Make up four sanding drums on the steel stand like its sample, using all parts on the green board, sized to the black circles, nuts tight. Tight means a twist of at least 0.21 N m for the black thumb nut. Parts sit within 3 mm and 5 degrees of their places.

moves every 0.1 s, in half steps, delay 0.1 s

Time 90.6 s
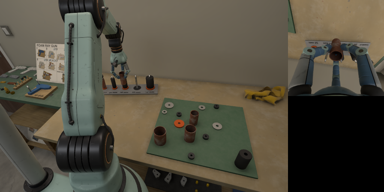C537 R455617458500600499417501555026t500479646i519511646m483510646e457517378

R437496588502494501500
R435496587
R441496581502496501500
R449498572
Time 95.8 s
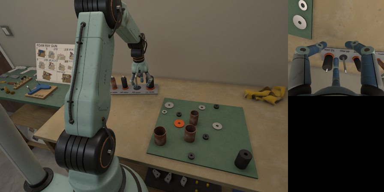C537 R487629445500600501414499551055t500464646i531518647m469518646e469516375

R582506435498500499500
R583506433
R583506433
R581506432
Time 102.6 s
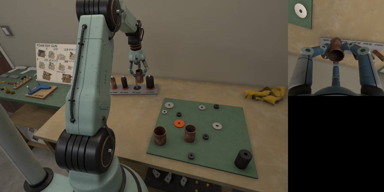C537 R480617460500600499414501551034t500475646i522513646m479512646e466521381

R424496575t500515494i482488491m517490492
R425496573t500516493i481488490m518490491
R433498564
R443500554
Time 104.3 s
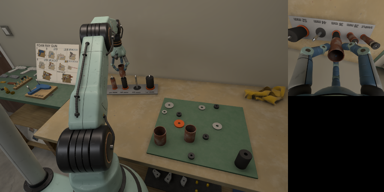C537 R452622485500600500414500551035t500475646i522513646m478512646e454543400

R500524500
R501520498
R500528500
R500542500
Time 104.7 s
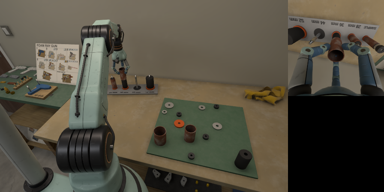C537 R453627486500600500414500551035t500475646i522513646m478512646e455545401

R499560502
R499568502
R500558500
R500538500
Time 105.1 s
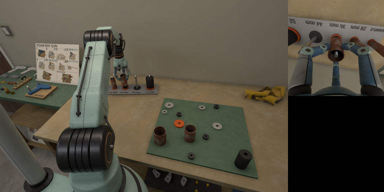C537 R452640486500600500414500551035t500475646i523513646m478512646e454550403

R500522500
R500514500
R500506500
Rt500513495i484490493m513491494
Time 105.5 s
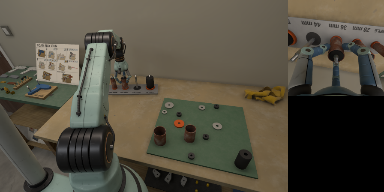C537 R452644486500600500414500551035t500475646i523513646m479512646e454552404

Rt500515494i482488491m515489492
Rt501516493i481487490m517488491
Rt500512495i485490493m513491494
Rt500504498i495497498m505497498
R500502500t500499500i501501500m499501500
R500500500t500497500i503502500m497502500
R500496500t500495500i504502500m496503500
R500488500t500485500i513507500m487508500
R500476500t500487500i511506500m489507500
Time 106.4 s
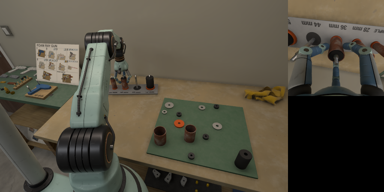C537 R452644486500600500414500551043t500471646i526515646m475514646e454552404

R500460500t500491500i508504500m492505500
R502444497t500498500i502501500
R511428486500498500500
R526428469500494500500
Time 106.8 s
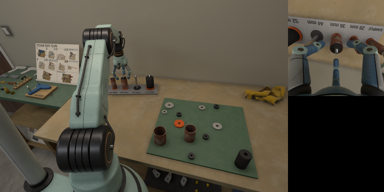C537 R453634485500600500414500551065t500459646i535520646m465520646e455548402

R544454447500490500500
R559486430498488499500
R567502421498488499500
R567508421500488500500
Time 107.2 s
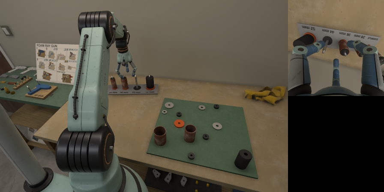C537 R464626473500600500410500544065t500460646i535520646m465520646e459533393

R564510422497488501500
R564510422498486499500
R567510421498486499500
R567508421498488499500
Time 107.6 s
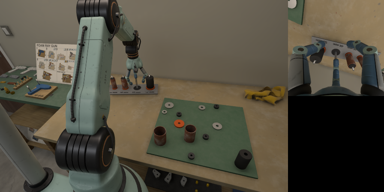C537 R479628456500600501406500535065t500460646i535520646m465520646e466522383

R567510421498488499500
R564510422498486499500
R565510420498486499500
R565510420498488499500
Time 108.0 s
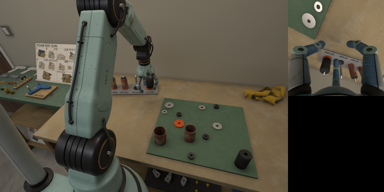C537 R494630438500600500403500525065t500460646i535520646m465520646e471515373

R568510420498488499500
R567508421498486499500
R568510420498486499500
R567510421498488499500
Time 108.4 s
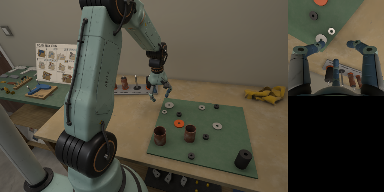C537 R509632421500600500401500515065t500460646i535520646m465520646e477511366

R565512420498488499500
R563510424498488499500
R559508430498488499500
R550506441500490500500
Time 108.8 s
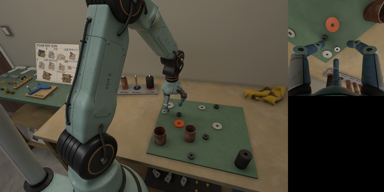C537 R523635404500600500400500506065t500460646i535520646m465520646e483510359

R536506456498494499500
R522504471498496499500
R510502487
R504500498
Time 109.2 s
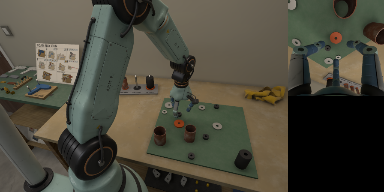C537 R530636396499600500400499501065t500460646i535520646m465520646e487509356

hold
R500500500
hold
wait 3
R500518500
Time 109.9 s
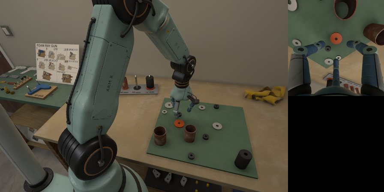C537 R531636396500600500400500501065t500460646i535520646m465520646e487510356

R500540500
R500560500
R502570501
R500566500
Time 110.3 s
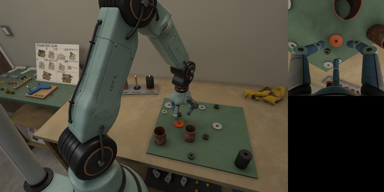C537 R531644396500600500400500501065t500460646i535520646m465520646e490513359

R499552502
R500536500
R500522500
R500514500
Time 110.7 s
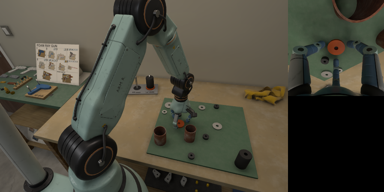C537 R531655396500600500400500501065t500460646i535520646m465520646e496519365

R500510500
R500506500
hold
Rm500500501
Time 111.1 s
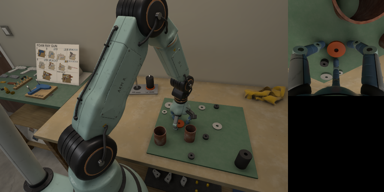C537 R530658396499600500400499501064t500460646i535520646m465520646e497521366

Ri500501501
Rt500504501i496498501m503498501
Rt500504500m504498500
Rt500505500m504497500
Rt500506500i495498500m505497500
Ri495498500m504498500
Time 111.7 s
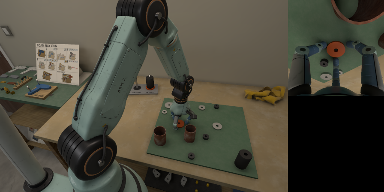C537 R530657396499600499400499501058t500464647i534519647m468518647e497521366

Rt500505500m504498500
Rt500505500i495497500m504498500
Rt500505500i495497500m504498500
Rt500505500m504498500
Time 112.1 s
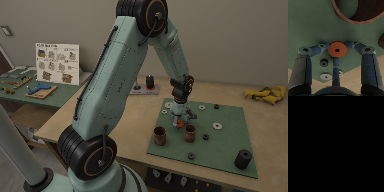C537 R530657396499600499400499501050t500471647i532518647m472516647e497521366

Rt500501500i495497500m501500500
Rt500503499i495497499m504497499
Rt500505498i493496498m506496498
R502504501
R502498501i493496498m506496498
R502492501
R500482500
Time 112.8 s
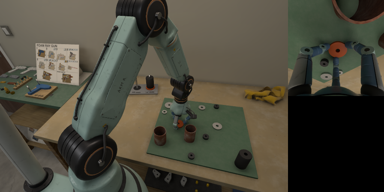C537 R531657396499600500400499501047t500473647i531518647m473516646e497521366

R498472499
R498456499
R500440500
R497422505
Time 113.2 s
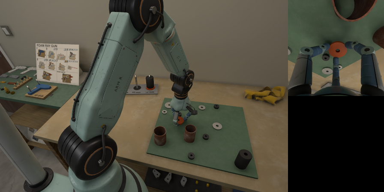C537 R530649396500600500400500501047t500473647i531518647m473515646e494517363

R490412517500502500500
R471430543500508500500
R457456570500514500500
R449478584499516502500
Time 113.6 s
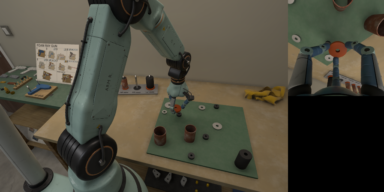C537 R526633402500600500400500506047t500473647i531518647m473515646e485509357

R446488589499518502500
R443492589500518500500m507498498
R444492588502518501500
R445492586502516501500
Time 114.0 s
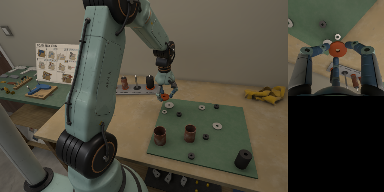C537 R514630421501600499402501519047t500473647i531517647m473516646e479511364

R446492589502516501500
R445492590502518501500
R444492588502518501500
R444492588502518501500
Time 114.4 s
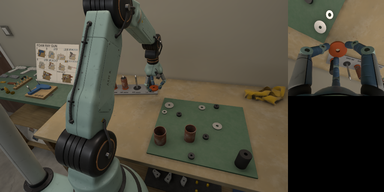C537 R501628441500600499405501532047t500473646i531517647m473516646e476516373

R444492588502518501500
R447492587502516501500
R446492589502516501500
R446492589502518501500
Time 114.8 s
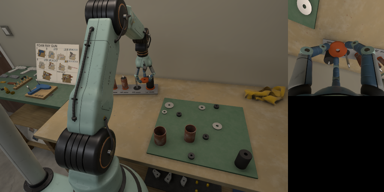C537 R489626460500600499410500544047t500473646i531517647m473516646e471524383

R445492586502518501500
R450494577502516501500
R459496567503512499500
R471496548503508499500i493497498m506496498
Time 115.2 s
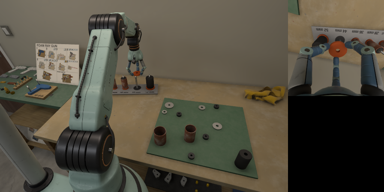C537 R477625478500600499417500555047t500473646i531517647m473516646e466536394

R481496531502506501500
R492498514
R497500505
R500500500
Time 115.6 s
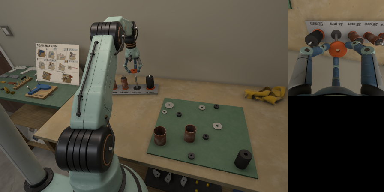C537 R473624483500600500419500558046t500473647i530518646m473515646e464543399

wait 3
R500500500
hold
hold
R504518498
R508534498
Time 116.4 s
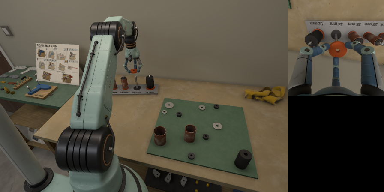C537 R473624483500600500418500558046t500473647i530518646m473515646e464543399

R505532499
R503522499
R500518500m507498499
R500520500
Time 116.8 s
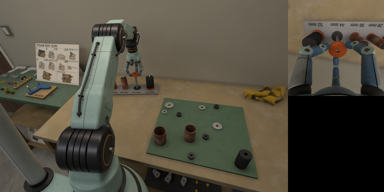C537 R474631483500600500418500558046t500473647i530518646m473515646e465544400

R500522500
R500528500
R500546500
R500562500
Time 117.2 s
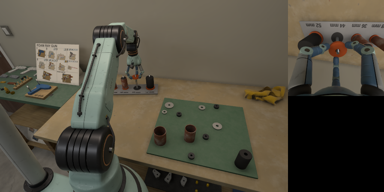C537 R474637483500600500418500558047t500473646i530518646m473516647e465546400

R500574500
R500576500
R500562500
R500538500
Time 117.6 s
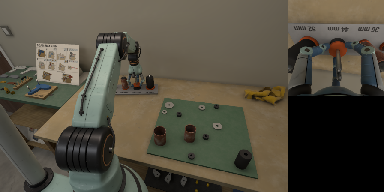C537 R474653483500600500418500558047t500473646i530518646m473516647e466553404

R500522500
R500512500
R500506500i494496499m507497497
hold
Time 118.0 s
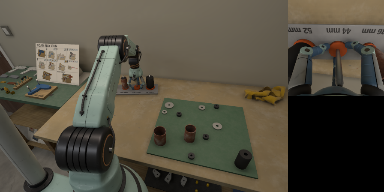C537 R474657483500600500419500558047t500473646i530518646m473516647e466556405

hold
Rt500502499i496498499m503499499
R500502500t500501500i499500500m500500501
R500500500t500498500i501501500m498501501
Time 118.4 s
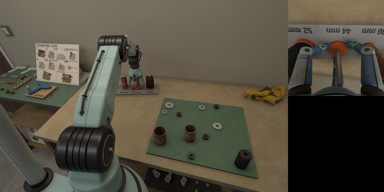C537 R474657483500600500419500558047t500473646i531517647m473516646e466556405

R500498500t500496500i503502500m496502500
R500490500t500488500i508505500m493504500
R500476500i506504500
R500456500i502501500m496502500
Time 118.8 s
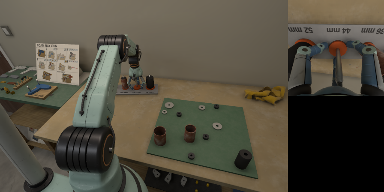C537 R474655483500600500419500558060t500465647i536521647m468519647e466556405

R498436499i497498500
R498414499
R502398497
R515404479
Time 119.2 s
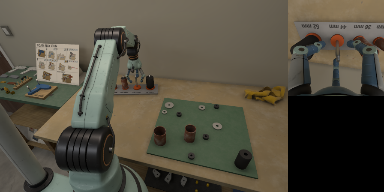C537 R474639483500600501418500558064t500460647i535520647m465520647e465549402

R531420458
R548452433
R560486417
R564502410
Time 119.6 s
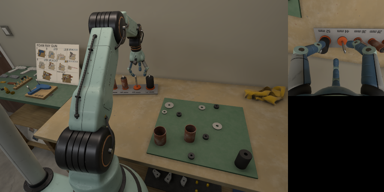C537 R482625472500600501418499558064t500460647i534520647m465520647e468534393

R564504410
R565506409
R565506409
R565506409
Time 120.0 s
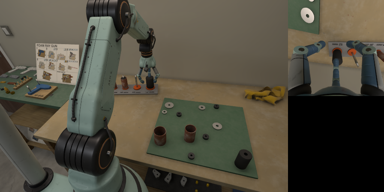C537 R497626452500600501418499558064t500460647i534520647m465520647e473522381

R565506409
R565506409
R564506410
R564506410
